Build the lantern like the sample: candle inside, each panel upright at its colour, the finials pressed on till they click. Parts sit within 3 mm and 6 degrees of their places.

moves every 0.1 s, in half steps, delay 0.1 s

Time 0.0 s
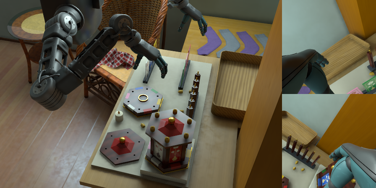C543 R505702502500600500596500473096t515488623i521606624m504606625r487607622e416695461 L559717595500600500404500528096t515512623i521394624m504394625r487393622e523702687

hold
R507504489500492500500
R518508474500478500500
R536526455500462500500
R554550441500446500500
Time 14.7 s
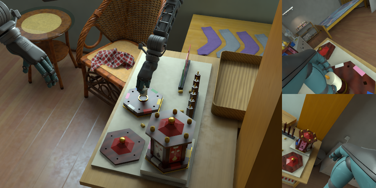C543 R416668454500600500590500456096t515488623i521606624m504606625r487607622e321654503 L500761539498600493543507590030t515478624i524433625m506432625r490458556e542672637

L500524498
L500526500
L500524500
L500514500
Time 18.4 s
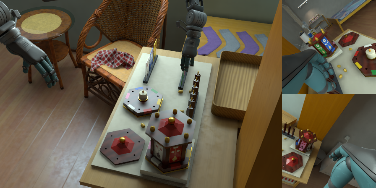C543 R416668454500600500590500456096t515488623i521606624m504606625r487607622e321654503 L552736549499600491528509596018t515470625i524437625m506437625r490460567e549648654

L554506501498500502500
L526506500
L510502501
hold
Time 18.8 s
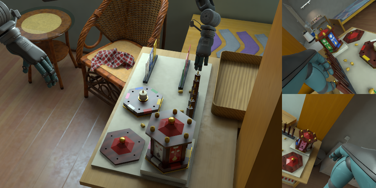C543 R416668454500600500590500456096t515488623i521606624m504606625r487607622e321654503 L565736549498599490527511596018t515470625i524437625m506437625r490460567e549650652

L498500500
hold
L496504500498498500500
L496508500498496502500
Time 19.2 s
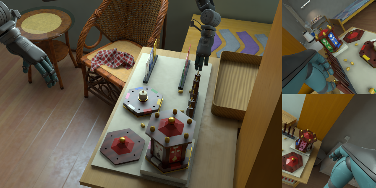C543 R416668454500600500590500456096t515488623i521606624m504606625r487607622e321654503 L565736549498599490527510596018t515470625i524437625m506437625r490460567e549650652

L496510500
L498512500
L500526500
L500542500
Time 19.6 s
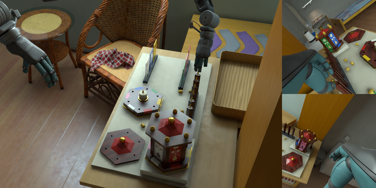C543 R416668454500600500590500456096t515488623i521606624m504606625r487607622e321654503 L564738549497599489526512596018t515470625i524437625m506437625r490460567e549651652

L500548500
L500544500
L500528500e499510490
hold
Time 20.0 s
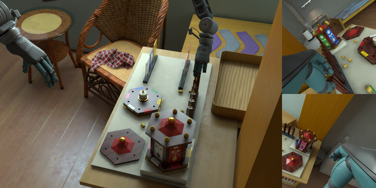C543 R416668454500600500590500456096t515488623i521606624m504606625r487607622e321654503 L564747549497599489526512596018t515470625i524437625m506437625r490460567e548657649

hold
hold
L500502502500500498500t500494500i500504501m500505500
L502502502
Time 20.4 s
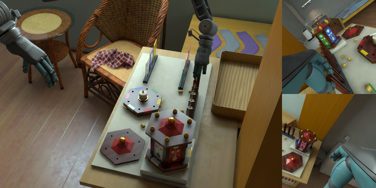C543 R416668454500600500590500456096t515488623i521606624m504606625r487607622e321654503 L564749549497599489526512596018t515470625i524437625m506437625r490460567e548657648

Lt500494500i500505500m500505500
Lt500495500i500507500m500505500
Lt500500499i500507500m500500499
Lt500495498i499503499m500502499r500500499
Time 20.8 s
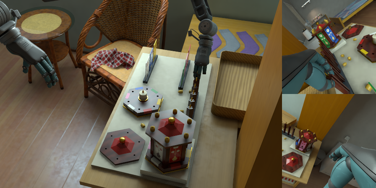C543 R416668454500600500590500456096t515488623i521606624m504606625r487607622e321654503 L564749549498599489526511596009t515465625i524441626m506441626r490460567e548657649

Lt501487495i498503497m500505497r500500497
Lt502480494i498505497m499508497
Lt503481494i499508497r500500497
L500498500t502483494i499509497m499508496r500500497
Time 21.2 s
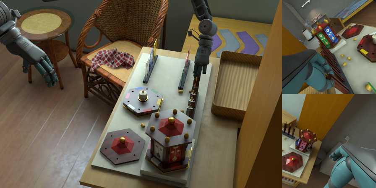C543 R416668454500600500590500456096t515488623i521606624m504606625r487607622e321654503 L564749549498599489526511596006t515463624i523442626m506442625r490459564e548657649

L500486500i498510496m500509496r500500497
L500472500t502485494r500500497
L500464500r500499497
L498464500500504500500
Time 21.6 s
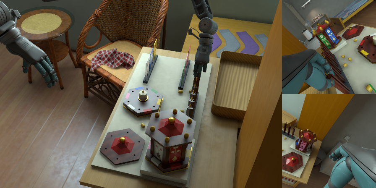C543 R416668454500600500590500456096t515488623i521606624m504606625r487607622e321654503 L564746549498599489526511596006t515463624i524442625m506442625r490459560e548655650

L494458503500518500500t502483494i498508497r500499497
L485452509500534500500
L468452517500550502500
L448458523500562502500r500499499
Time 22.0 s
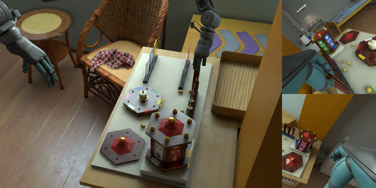C543 R416668454500600500590500456096t515488623i521606624m504606625r487607622e321654503 L563737550497599489538511592006t515463624i523442625m506442625r490458557e549651652

L432468524502568500500
L420476521502570500500e505496484
L412484516502570500500e506500474
L404490513502570500500
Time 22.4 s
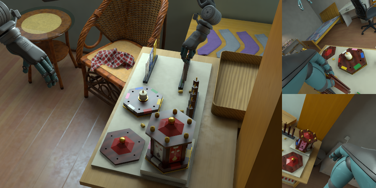C543 R416668454500600500590500456096t515488623i521606624m504606625r487607622e321654503 L549729555493599492577511563006t515463624i523442625m506442625r490457556e550650651

L397496507502572502500
L393500502502570502500
L392502496502570500500
L388506492502570500500
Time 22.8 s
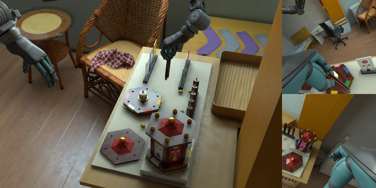C543 R416668454500600500590500456096t515488623i521606624m504606625r487607622e321654503 L527728558490599497598511515006t515463624i523442625m506442625r490457556e550654643

L385512486502570500500e490534413
L385518482500568500500e483534402
L394526478500568500500e471538395
L405536479502564500500e461540396
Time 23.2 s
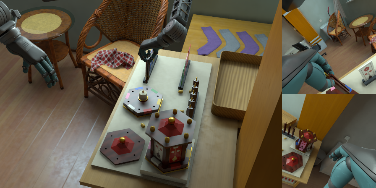C543 R416668454500600500590500456096t515488623i521606624m504606625r487607622e321654503 L502731555491600503593510463006t515463624i523442625m506443625r490457556e548661625

L433542484502552500500e461532416
L463540491500538500500
L486524497500520500500t501484494
hold
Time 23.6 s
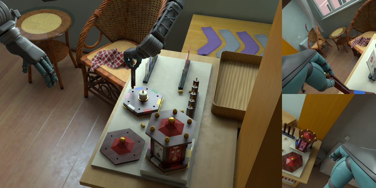C543 R416668454500600500590500456096t515488623i521606624m504606625r487607622e321654503 L487739552493599507571510430006t515463624i523442625m506443625r490457556e540668606

hold
hold
L502504498496496498500
L502506496494494495500
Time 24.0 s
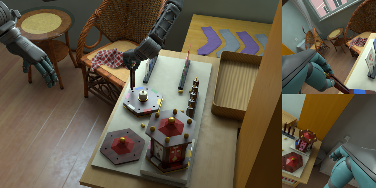C543 R416668454500600500590500456096t515488623i521606624m504606625r487607622e321654503 L487740552493599507569510428006t515463624i523442625m506443625r490457556e539669605

L502504498496496498500
hold
hold
hold
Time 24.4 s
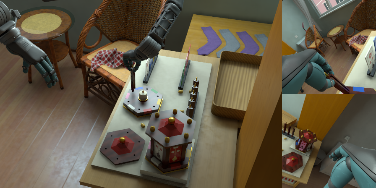C543 R416668454500600500590500456096t515488623i521606624m504606625r487607622e321654503 L487741551495600505571507430006t515463624i523442625m506443625r490457556e539669606

L498500502498498500500
hold
L498502502500498498500
L500504500
L500512500500500500500
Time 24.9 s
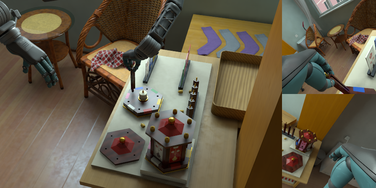C543 R416668454500600500590500456096t515488623i521606624m504606625r487607622e321654503 L487741552495600504572506431006t515463624i523442625m506443625r490457556e540669607

L500520500
L498526500
L500524500
L502514500
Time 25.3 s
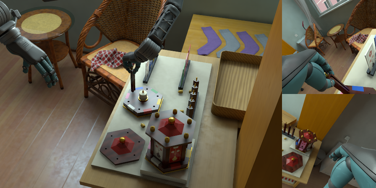C543 R416668454500600500590500456096t515488623i521606624m504606625r487607622e321654503 L487745552495600504572506431006t515463624i523442625m506443625r490457556e539670607

L500504500
hold
hold
L500502500t500488496i499506498m499506497
L500504500t500496499i500502499m500502499
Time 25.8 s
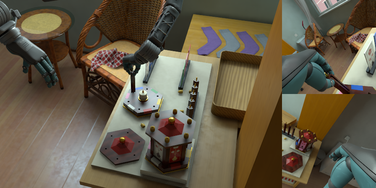C543 R416668454500600500590500456096t515488623i521606624m504606625r487607622e321654503 L487747552495600504572506431006t515463624i523442625m506442625r490457556e538671607

Lt500501500i500499500m500499500
Lt500503500i500497500m501497500
Lt500505500i500495500m500495500
L500498500
L500478500i500498500m500498500r500501502
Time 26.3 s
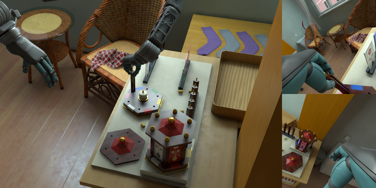C543 R416668454500600500590500456096t515488623i521606624m504606625r487607622e321654503 L487747552495600504572506431014t515467624i524438625m506438625r490457556e538671606

L500456500r500501505
L500446498t500501500r500501505
L504448498500496500500r500501506
L514452497502480500500r500501505
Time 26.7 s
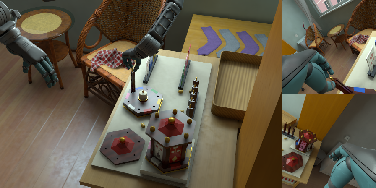C543 R416668454500600500590500456096t515488623i521606624m504606625r487607622e321654503 L487738552495600504572506431017t515469624i524437625m506437625r490459561e540669607

L528458497502462502500r500501504e525476538
L551470493500446502500e529474555
L572480486500436502500e526476567
L586488486500432502500e520480568
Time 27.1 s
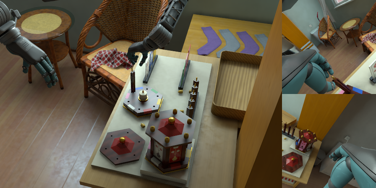C543 R416668454500600500590500456096t515488623i521606624m504606625r487607622e321654503 L495730550494600502590507457017t515469624i524437625m506437625r490460566e545664615

L592496484500432502500e516480564
L596504485500434502500
L600504485500434502500
L602506485500432500500
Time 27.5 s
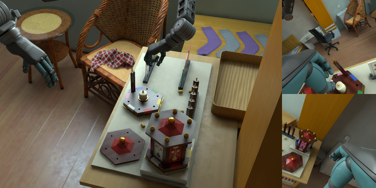C543 R416668454500600500590500456096t515488623i521606624m504606625r487607622e321654503 L515729546491600499599509507017t515469624i524437625m506437625r490460566e549660629

L600510485500432500500
L598512483498434500500
L598512483498434500500
L596514485498432500500e502488526
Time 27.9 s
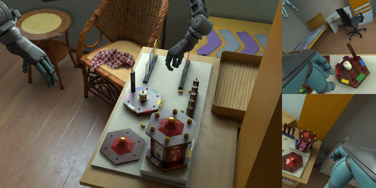C543 R416668454500600500590500456096t515488623i521606624m504606625r487607622e321654503 L537731542492600494583509554017t515469624i524437625m506437625r490460566e549658638

L592514486496432500500e502488522
L582514485496434500500
L569514488498438500500
L545512492498450500500
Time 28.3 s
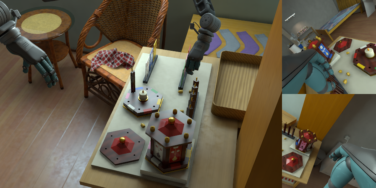C543 R416668454500600500590500456096t515488623i521606624m504606625r487607622e321654503 L556734539495599490546511588017t515469624i524437625m506437625r490460566e549656643

L523508494498466500500
L508504497498482500500
hold
hold
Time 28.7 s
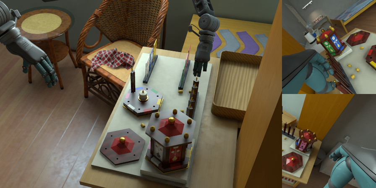C543 R416668454500600500590500456096t515488623i521606624m504606625r487607622e321654503 L562735538497599488525512596017t515469624i524437625m506437625r490460566e549655645

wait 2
L498506500502498500500
L496510500
L496512500500498498500
L500514500
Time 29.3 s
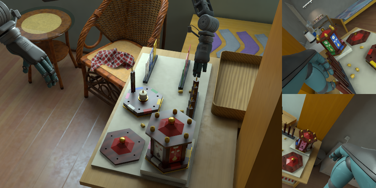C543 R416668454500600500590500456096t515488623i521606624m504606625r487607622e321654503 L561737538497599489525511596017t515469624i524437625m506437625r490460566e549655645

L500526500500500500500
L500540500
L500548502
L500546502
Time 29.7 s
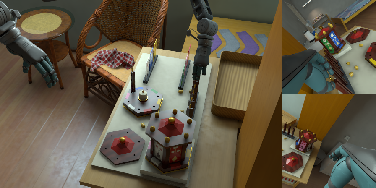C543 R416668454500600500590500456096t515488623i521606624m504606625r487607622e321654503 L561742538498599489524511596017t515469624i524437625m506437625r490460566e548658644

L500528500
hold
L502500500
hold
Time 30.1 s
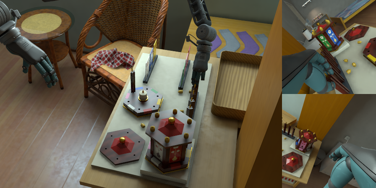C543 R416668454500600500590500456096t515488623i521606624m504606625r487607622e321654503 L561749538498599489524511596017t515469624i524437625m506437625r490460566e547662642

Lt500495500i500505500m500504500
hold
L502502502498498500500i500505500m500505500
Lt500496500i500505500m500505500
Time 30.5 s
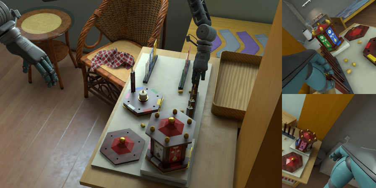C543 R416668454500600500590500456096t515488623i521606624m504606625r487607622e321654503 L561749538498599489524512596010t515466624i524441625m507440625r490460566e547662642

Lt500499500i500501500m499500500
Lt501493498i499503499m500502499r500500499
Lt502486495i498505497m500505497r500500497
Lt502483493i498508496m500507496
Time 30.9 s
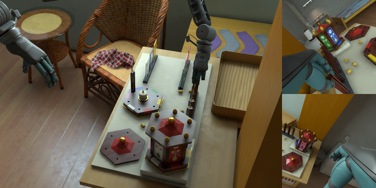C543 R416668454500600500590500456096t515488623i521606624m504606625r487607622e321654503 L561749538498599488523512596008t515465624i524442626m506441625r490460565e547662642

Lt502485494r500500497
Lt501485495i499510497m499508497r500500497
L500498498t501487496i499508498m499507498
L500484498t501490497i499507498m500505498r500500497e506484501
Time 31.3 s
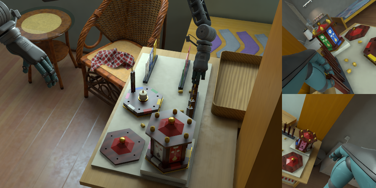C543 R416668454500600500590500456096t515488623i521606624m504606625r487607622e321654503 L561749538498599488524512596006t515463624i524443625m506442625r490460561e547662642

L500472500m500505498
L502466502r500499497
L496464502i498506498
L479456510
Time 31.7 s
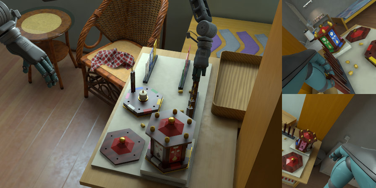C543 R416668454500600500590500456096t515488623i521606624m504606625r487607622e321653503 L561743538498599488524512596006t515464624i524443625m506442625r490459558e548658643

L458448520500506500500r500499499
L431440528502520500500
L411432526502534502500t501487496i499507498r500499499
L396434521500542502500t501488496r500499499
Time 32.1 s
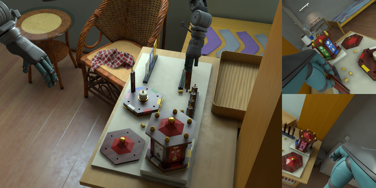C543 R416668454500600500590500456096t515488623i521606624m504606625r487607622e321653503 L550731543497599489533511594006t515464624i524443625m506442625r490458557e549651650

L386444516500546502500t501486495i499508497m499506497
L379458505502550502500t501485495i498508497m499507497
L376468495502550500500t502484494e507508468
L373484485500552500500i498508497
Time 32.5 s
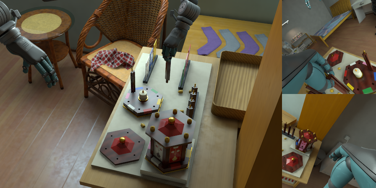C543 R416668454500600500590500456096t515488623i521606624m504606625r487607622e321653503 L525720546494599491563511577006t515464624i524443625m506443625r490457556e549648653

L375498479500552502500t502486495i499507497m500506497
L378518471500550502500t501489497i499506498m500505498
L385538465500548500500
L399560463502544500500e479558398
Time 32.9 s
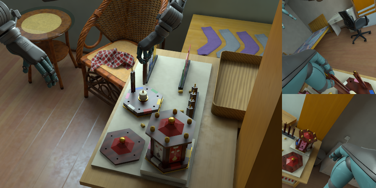C543 R416668454500600500590500456096t515488623i521606624m504606625r487607622e321654503 L498722541491599494587511548006t515464624i524443625m506443625r490457556e550655639

L417576466502538500500e472554405
L448574477500526500500t501488496i498507498e472544435
L475562490498514500500t502486495i498508497m500506497e477532466
L494538497t502485495i498509497m500507497
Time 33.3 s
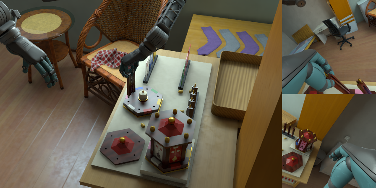C543 R416668454500600500590500456096t515488623i521606624m504606625r487607622e321654503 L483737535490599497596511525006t515464624i524443626m506442625r490457556e544667620

L500512500500500500500t501487495i499507497m500506497
Lt501489497m500505498
L500498498
Lt501489496
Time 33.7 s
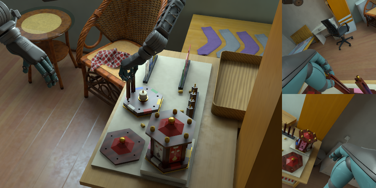C543 R416668454500600500590500456096t515488623i521606624m504606625r487607622e321654503 L482740535490599497597511524006t515464624i524443625m506443625r490457556e543669619

L500502500500502498500i499506498
L500506500500502496500
L500504500500502496500
hold
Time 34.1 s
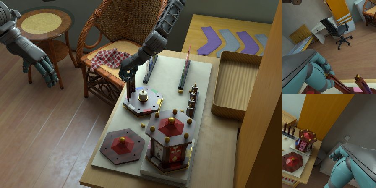C543 R416668454500600500590500456096t515488623i521606624m504606625r487607622e321654503 L482741535492600497597509523006t515464624i524443625m506442625r490457556e543669618

hold
hold
L498502502498498500500
L498502502496496498500
L500502502498496498500
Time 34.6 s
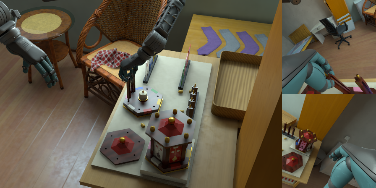C543 R416668454500600500590500456096t515488623i521606624m504606625r487607622e321654503 L482741535492600496597508523006t515464624i524443625m506442625r490457556e543669618

L500502500
L500512500
L498522500
L498526500
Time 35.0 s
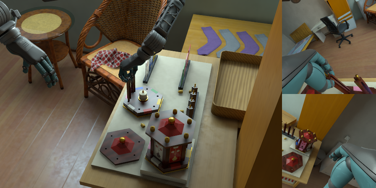C543 R416668454500600500590500456096t515488623i521606624m504606625r487607622e321654503 L482742535493600496597508525006t515464624i524443625m506442625r490457556e543669619

L500524500
L502516500
hold
L500500500
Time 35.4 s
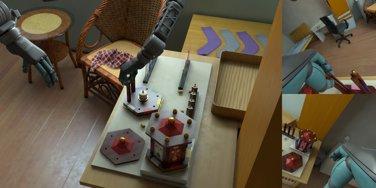C543 R416668454500600500590500456096t515488623i521606624m504606625r487607622e321654503 L482747535493600496597508525006t515464624i524443625m506442625r490457556e541671618

hold
Lt501491497i498505498m500504498
Lt500497499i499502499m500501499
L500502500t500501500i500499500m500499500
Lt500503500i501497500m500497500
Lt500504500i501496500m500496500
hold
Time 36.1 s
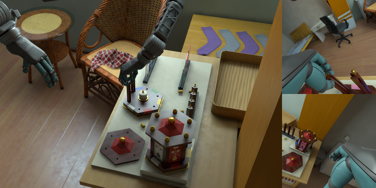C543 R416668454500600500590500456096t515488623i521606624m504606625r487607622e321654503 L482747535493600496597508525010t514466624i524442625m506441625r490457556e541672618

L500496500i500497500m500497500r500501503
L500478500i499498500r500501505
L500458498r500501505
L502448498r500501506
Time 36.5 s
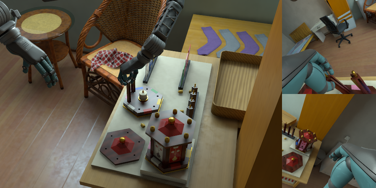C543 R416668454500600500590500456096t515488623i521606624m504606625r487607622e321654503 L482745535493600496597508525017t514469624i524438625m506437625r490458558e542671619

L504448500r500501505
L518454498500492500500r500501504
L541462492500482500500e518472520
L575476487500472500500t501501500
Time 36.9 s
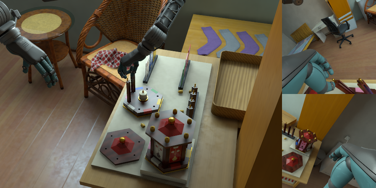C543 R416668454500600500590500456096t515488623i521606624m504606625r487607622e321654503 L484734535494600495596507527017t514469624i524437625m506437625r490459565e544667621

L604488483500462502500
L618500485500458502500
L622504485500458502500
L624506485500456500500
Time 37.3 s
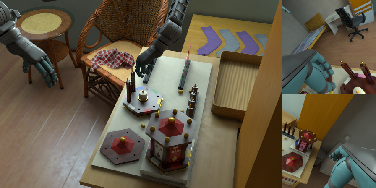C543 R416668454500600500590500456096t515488623i521606624m504606625r487607622e321654503 L504731531494600494586508551018t515470624i524437625m506437625r490460566e548662628

L624510487500456500500e506486523
L621512489500456502500e505488516
L623512491500454502500e503492512
L621512493500452500500
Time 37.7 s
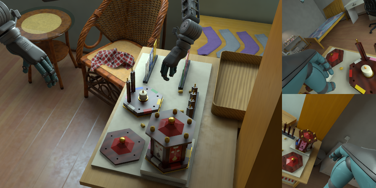C543 R416668454500600500590500456096t515488623i521606624m504606625r487607622e321654503 L531733528495600492564510576018t515470624i524437625m506437625r490460566e549659633

L615512496498450500500
L589510498498456500500
L556508499498464500500
L524504498498480500500
